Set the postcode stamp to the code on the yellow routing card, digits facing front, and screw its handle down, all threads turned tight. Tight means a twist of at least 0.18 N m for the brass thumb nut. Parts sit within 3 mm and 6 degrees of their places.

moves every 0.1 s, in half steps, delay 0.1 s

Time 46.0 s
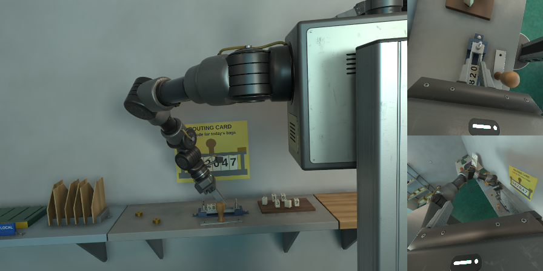C507 R585466483406529519524518595110e710432456 L512604539555584499497500400019e457503494

hold
hold
L500500500500500500500
hold
hold
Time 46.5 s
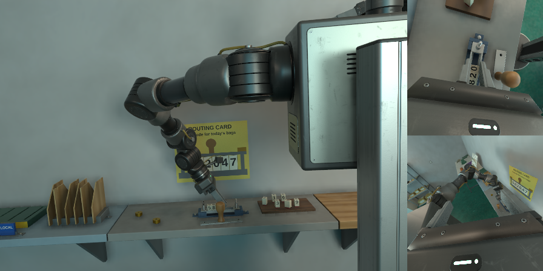C507 R585466483406529519524518595110e710432456 L512604539555584499497500400019e457503494

hold
hold
L500500500500500500510
L500500500500500500508
hold
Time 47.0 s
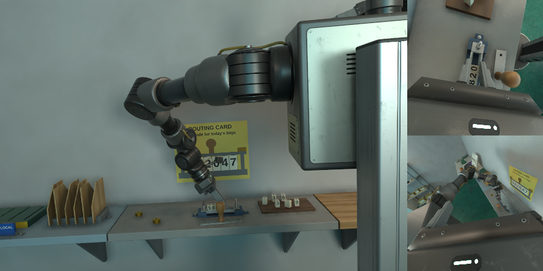C507 R585466483406529519524518595110e710432456 L512604539555584499497500400023e457503494

hold
L500496500
L500488500
L502470500500498500500
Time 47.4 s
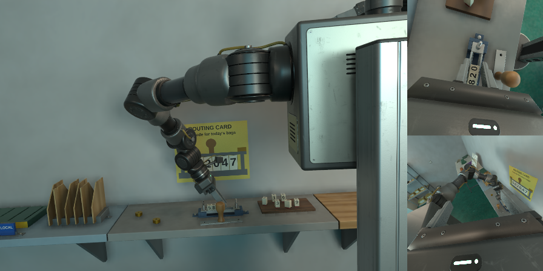C507 R585466483406529519524518595110e710432456 L512604539555584499497500400027e457503494

L510450499500496500500
L530442499500488502500
L558450498498476502500
L586468497498464502500
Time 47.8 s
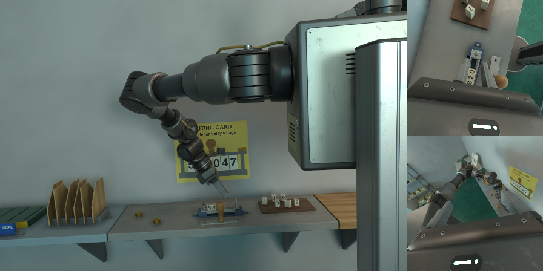C507 R584466483406529519524518595110e710432456 L516594539554584502504501400027e454499491

L604488497498454502500
L616502497500450502500e536518536
L621508499500448502500e556522552
L619512499498450502500e571522563
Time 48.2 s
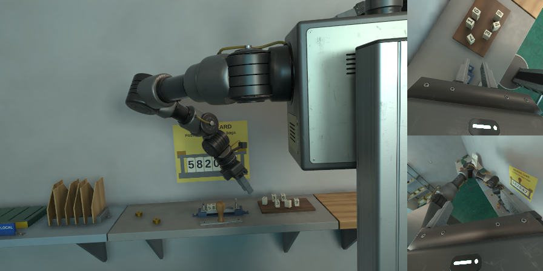C507 R584466483406529519524518595110e710432456 L538592538549585518535500406027e458500495

L618512497498450502500e592524570
L610516496500452502500e602524569
L598516497500456502500
L574518498500466502500
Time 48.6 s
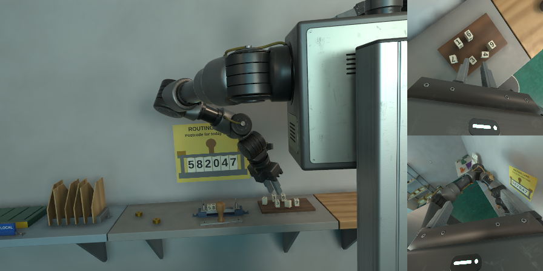C507 R585466483406529519524518595110e710432456 L561595537539586533565500424027e476505508

L544516499500480500500
L518514500
L502506500500498500500
hold
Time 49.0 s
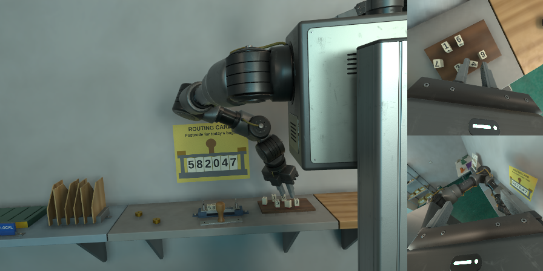C507 R585466483406529519524518595110e710432456 L570598537534586537574500433027e489509514

hold
hold
hold
hold
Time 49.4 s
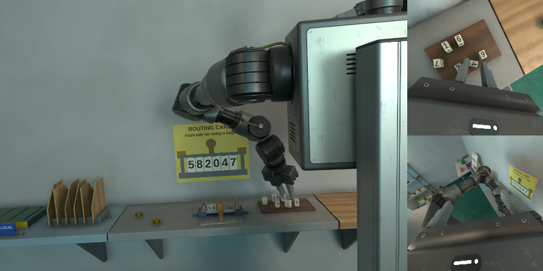C507 R585466483406529519524518595110e710432456 L569598537534587537574500433027e489509514

L500500500
hold
hold
hold
L500504500
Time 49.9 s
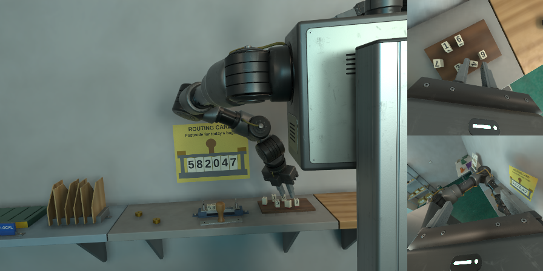C507 R584466483406529519524518595110e710432456 L569598537534586537574500433027e489509514

L498510500500498500500
L498518500
L498524500
L498522500
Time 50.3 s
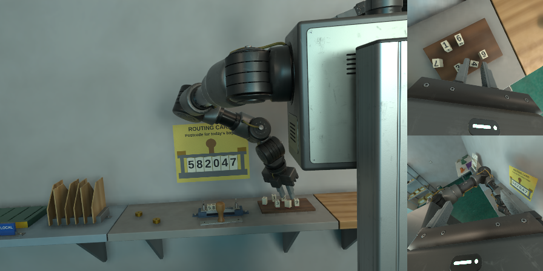C507 R585466483406529519524518595110e710432456 L569600537533587537574500433027e490510514

L500516500
hold
hold
hold
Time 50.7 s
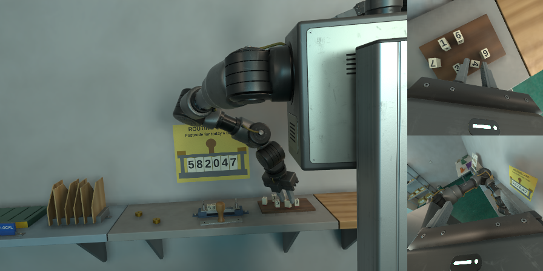C507 R585466483406529519524518595110e710432456 L569604537533587537574500433027e490513514

L500500500500500500487
hold
hold
hold
hold
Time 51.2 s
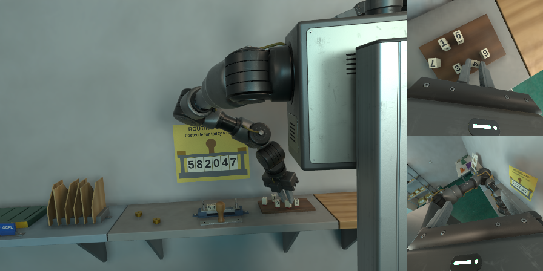C507 R585466483406529519524518595110e710432456 L569604537533587537574500433019e490513514

hold
L500500500500500500493
L500500500500500500504
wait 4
L498490500
L496476500500496500500
L490454501500486500500
L480440500500474500500
L464442500500456500500e513448513
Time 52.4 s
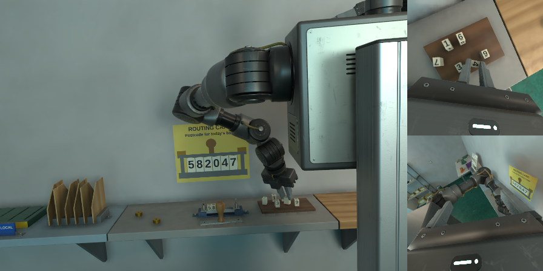C507 R584466483406529519524518595110e710432456 L568599537532586539577500436019e489510514

L450456499498440500500
L440474501498430502500
L436488503500424502500
L434492503500420502500e575464526
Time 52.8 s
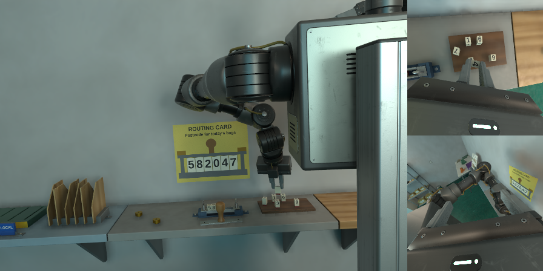C507 R585466483406529519524518595110e710432456 L559590537516587547595499469019e493501517

L436492501500420502500e593438526
L434492501500420502500e595426520
L432490501500418502500e578440512
L430492502498418502500e553458504
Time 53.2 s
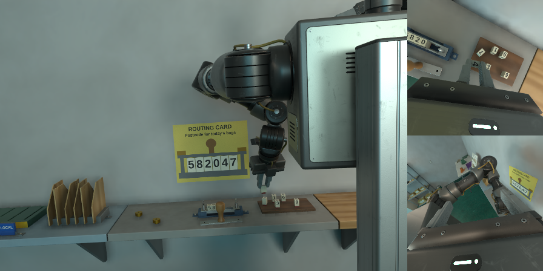C507 R584466483406529519524518595110e710431456 L546588538489587549597499525019e509490521

L430490502498418502500e538466502
L430494502498418502500e518480500
L432494501500420502500e496488498
L432500499500420500500e492488497
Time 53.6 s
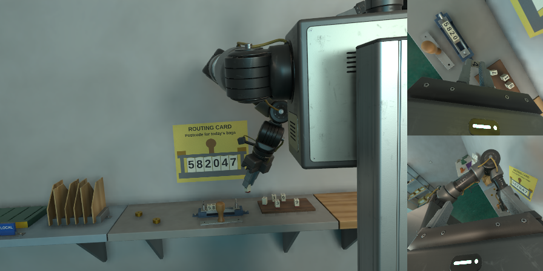C507 R585466483406529519524518595110e710431456 L532586538463587534568500573019e516483521

L434504501500422500500e486494498
L442520502500430500500
L454538499500444500500
L470550499500464500500
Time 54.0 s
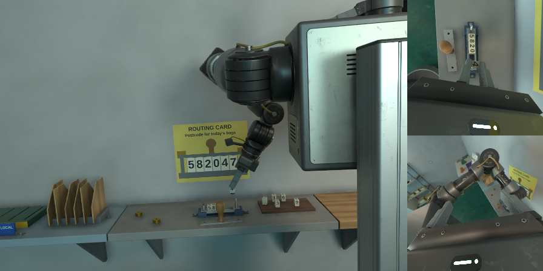C507 R585466483406529519524518595110e710432456 L519588539451587510520500598019e513484521

L484552500500482500500
L496540500
L500524500
hold
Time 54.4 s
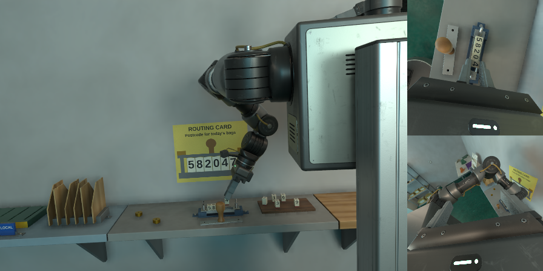C507 R584466484406529519525518595110e710432456 L514598539450587501502500600019e512493521

L500502498
hold
hold
L500500500
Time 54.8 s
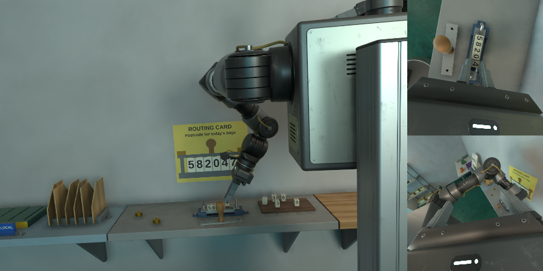C507 R585466483406529519524518595110e710432456 L514599539450587502503500600019e513494521

hold
hold
L500502500
L498506500
L498510500
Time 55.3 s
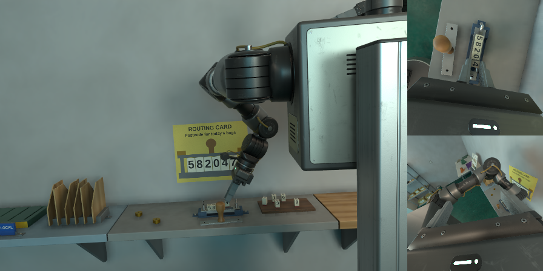C507 R585466483406529519524518595110e710432456 L514599539450587502503500600019e513494521

L498512500
L498512500
L498510500
L498510498
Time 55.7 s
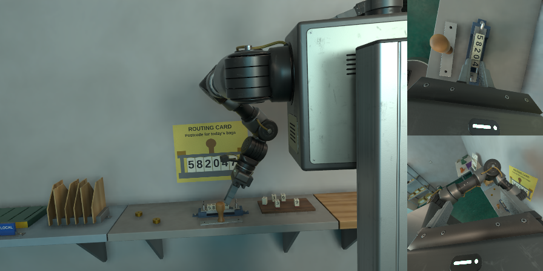C507 R585466483406529519524518595110e710432456 L514602539450587502503500600019e513496521

L496510498
L496510500
hold
L500500500
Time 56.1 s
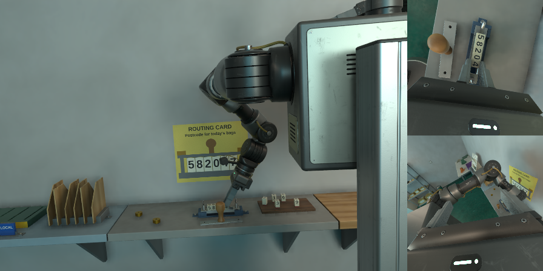C507 R585466483406529519524518595110e710432456 L513603539450587501503500600019e513497521

hold
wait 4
L500500500500500500510
L500500500500500500508
hold
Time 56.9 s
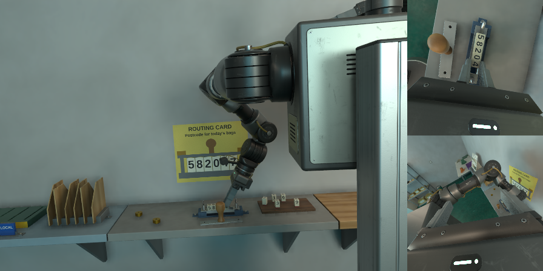C507 R585466483406529519524518595110e710432456 L513603539450587502503500600020e513497521

hold
hold
L500492500
L500480500
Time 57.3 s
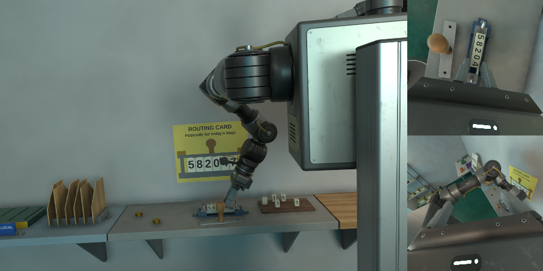C507 R585466483406529519524518595110e710432456 L513603539450587502503500600027e513497521

L510464503500504500500
L523452508500508500500
L550456517500516500500
L573472522498524502500
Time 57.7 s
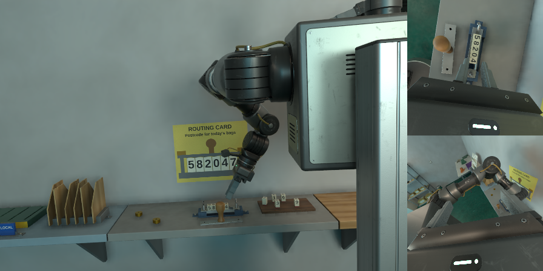C507 R584466483406529519524518595110e710432456 L516596540450587504507500600027e513492521

L594490530500530502500
L602506535500534500500
L602518533500534500500e588516498
L592522530500530500500e586516495
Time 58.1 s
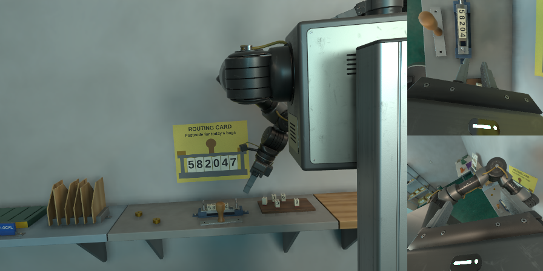C507 R585466483406529519524518595110e710432456 L536594546452587514528500596027e527491522

L565520521500522500500
L542516512500514500500
L519508506
hold
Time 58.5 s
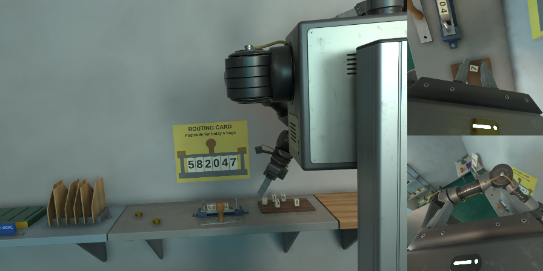C507 R585466483406529519524518595110e710432456 L548598550454586520541501591027e540495521

L498500500
hold
hold
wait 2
L500500500
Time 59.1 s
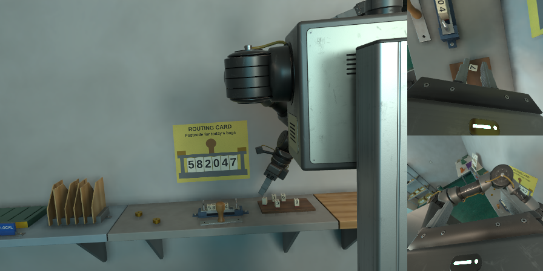C507 R585466483406529519524518595110e710432456 L548598550454586520541501591027e541495521

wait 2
L500506500
L500514500
L500522498
L500526498502498500500
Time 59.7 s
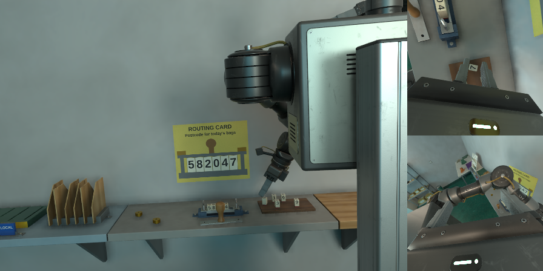C507 R585466483406529519524518595110e710432456 L548600550454586520541501591027e541496521

L500524500
L500518500
L500510500
hold
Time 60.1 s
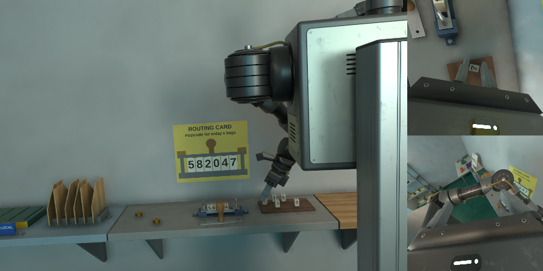C507 R585466483406529519524518595110e710432456 L548605550454586521541500591027e542500520

hold
L500500500500500498488
hold
hold
L500498500500500500492
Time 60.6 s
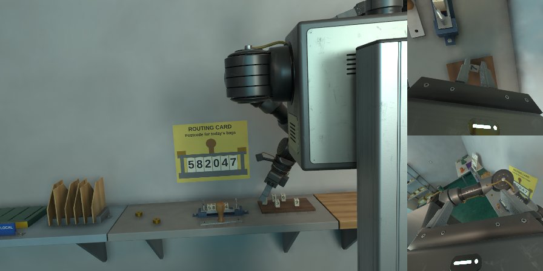C507 R585466483406529519524518595110e710432456 L548605550455587520541500591020e542501520

hold
hold
L500500500500500500504
hold
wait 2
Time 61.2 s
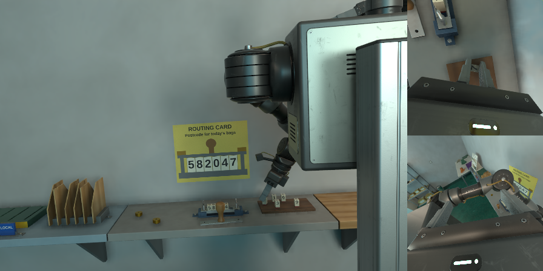C507 R585466483406529519524518595110e710432456 L548605550455587520541500591019e542500520

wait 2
L500492498500502500500
L498482498500506500500
L494472499500518500500
L487470495500534500500
L479474490500552500500
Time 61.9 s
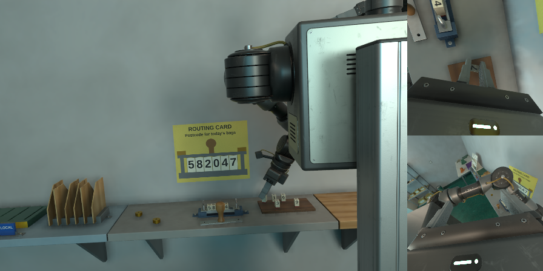C507 R585466483406529519524518595110e710432456 L548602550456587523546500589019e540497521

L474480487498566500500e414480507
L472484487498574500500e390496504
L471486489500578500500e369506496
L473486489502578500500e349516482
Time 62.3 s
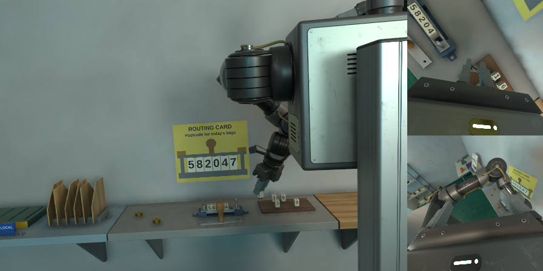C507 R585466483406529519524518595110e710432456 L543597547469587539579501561019e524492522

Re500498500 L475486491500578498500e333526466
L471488489500578498500e330516450
L470490487500580500500e338510435
L475482489500578498500
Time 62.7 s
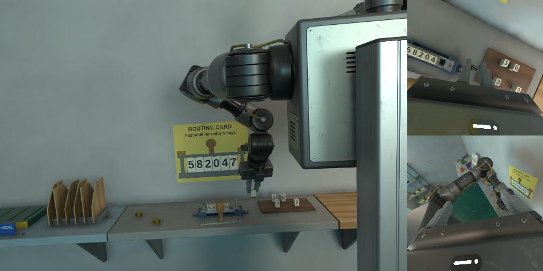C507 R585467483406529519524518595110e710432456 L538595545495587549600501510019e492495517

L475484489500578498500e358514413
L473484489500580498500e380514411
L473486489500580498500
L475488491500578498500
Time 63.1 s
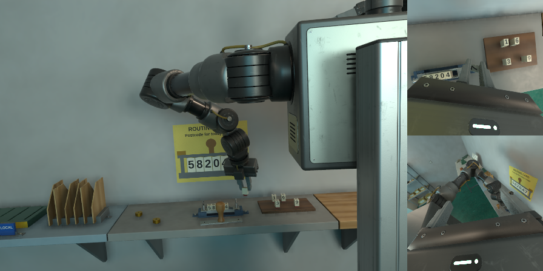C507 R585466483406529519524518595110e710432456 L532591543521587544590501456019e464497501

L475490491500578498500
L475494489500580498500
L473496489500578498500
L473500491498576500500
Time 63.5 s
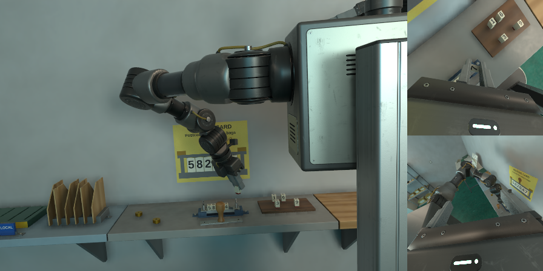C507 R585466483406529519524518595110e710432456 L527589541542587527553500415019e454496491

L475506491498572500500
L483518492500558500500
L489530493500540500500
L494542497500520502500
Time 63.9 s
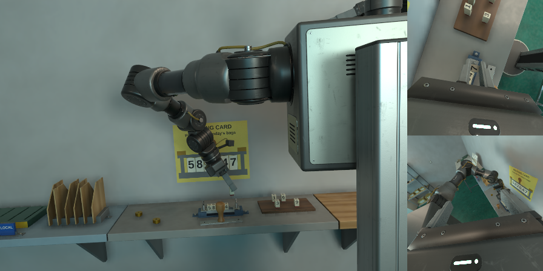C507 R584466483406529519525518595110e710432456 L522590539550586503506500400019e456494494

L496548498500508502500
L498540498
L500524500
L500510500
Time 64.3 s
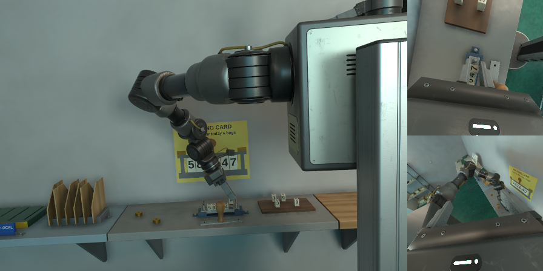C507 R585466483406529519524518595110e710432456 L521599538550587498496499400019e460498497

hold
hold
hold
hold
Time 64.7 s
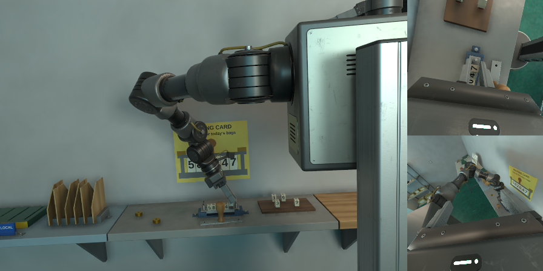C507 R585466483406529519524518595110e710432456 L521600538550587498497500400019e460499497

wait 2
L500502500
L498506500
L496508500
L496510500
L498510500
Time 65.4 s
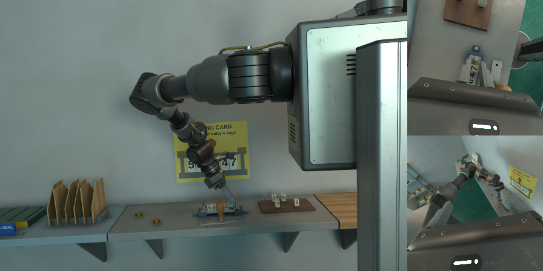C507 R585466483406529519524518595110e710432456 L520601539550587498497500400019e460500497

L500512500
L500510500
L500510500
L500508500
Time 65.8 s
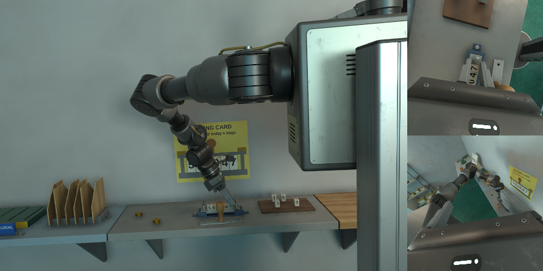C507 R585466483406529519524518595110e710432456 L520604539550587498497500400019e461501498

hold
hold
L500502500500500500510
L500502500500500500508
hold
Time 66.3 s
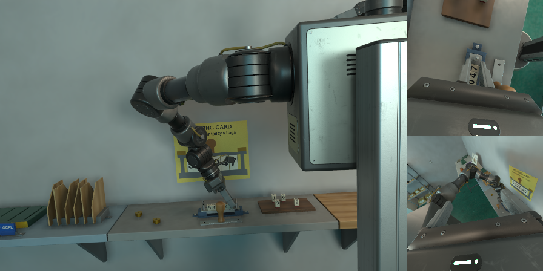C507 R585466483406529519524518595110e710432456 L520604539550587498497500400019e461502498

hold
L500498500
L500490500
L500478500
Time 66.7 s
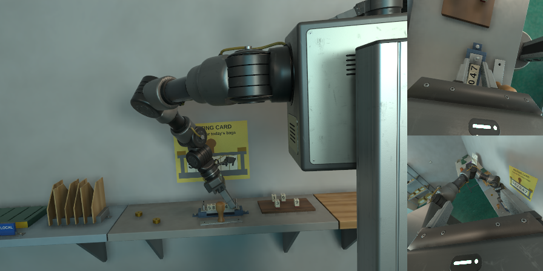C507 R584466483406529519524518595110e710432456 L520605539550587498497500400027e461502498

L500458500
L500442496500496500521
L495436489500482500500
L487444477500468498500
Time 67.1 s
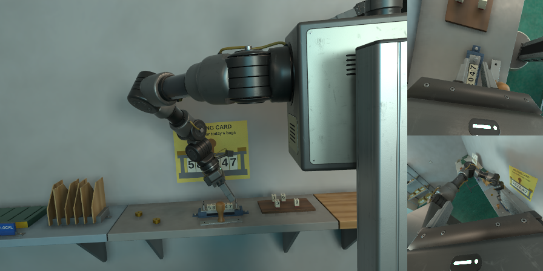C507 R585466483406529519524518595110e710432456 L520597539550587499498500400027e458498496

L480458466500448498500
L473472457500432498500
L472486451502424498500
L472494449502422498500
